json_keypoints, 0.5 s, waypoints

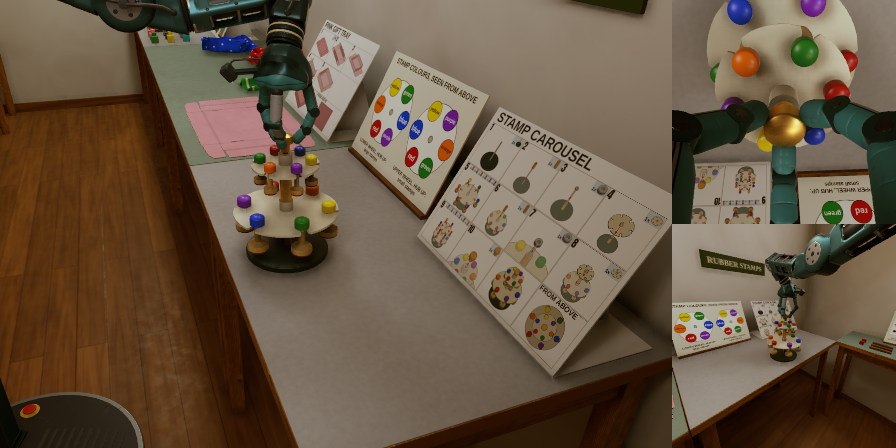R 632 36 1097, 0 2 -100, 22 97 2, 25, tips 0 -21 152, 19 11 152, -17 10 152. Base. Camera 684 -901 1451, 4 87 -49, 100 -3 2
{"arm": {"points": [631.1, 34.2, 1216.7, 626.7, 14.0, 1096.4, 636.7, 58.0, 1097.1], "thumb": [0.0, -21.1, 151.5], "index": [18.7, 10.8, 151.5], "middle": [-17.1, 9.9, 151.5]}, "base": [0.0, 0.0, 0.000]}

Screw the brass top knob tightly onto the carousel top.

{"arm": {"points": [631.6, 35.3, 1217.0, 643.2, 15.9, 1096.8, 619.7, 57.7, 1097.3], "thumb": [0.0, -22.2, 151.6], "index": [19.8, 11.3, 151.6], "middle": [-18.1, 10.9, 151.5]}, "base": [0.1, 0.0, 0.000]}
